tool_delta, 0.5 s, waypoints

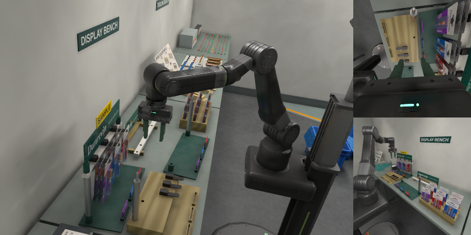R -24 563 906, 1 100 1, -98 0 20, 46. Base. Camera 880, 5 47 88, 99 -10 0

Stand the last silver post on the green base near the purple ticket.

R629516536500501500500 B500500500
